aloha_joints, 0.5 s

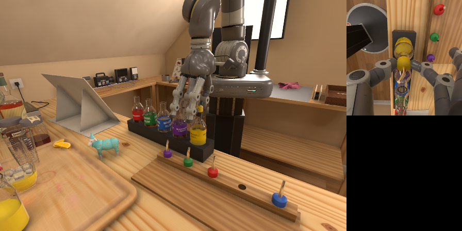R joints 49 4 33 132 -17 52 -3, 407 -105 189, 0 0 -100, 91 -42 0, 22, tips 0 -25 175, 30 94 176, 0 20 176, -30 97 176. Torso joints 878. Base. Camera 947 -42 373, -89 -25 -37, -26 97 -3
[0.853, 0.063, 0.574, 2.312, -0.290, 0.905, -0.048, 0.14, 0.000, -0.025, 0.175, 0.030, 0.094, 0.176, 0.000, 0.020, 0.176, -0.030, 0.097, 0.176, 0.878, 0.000, 0.000, 0.000]

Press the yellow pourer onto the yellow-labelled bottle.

[0.852, 0.055, 0.571, 2.312, -0.286, 0.915, -0.059, 0.17, 0.000, -0.028, 0.175, 0.030, 0.095, 0.176, 0.000, 0.023, 0.177, -0.030, 0.097, 0.176, 0.877, 0.000, 0.000, 0.000]
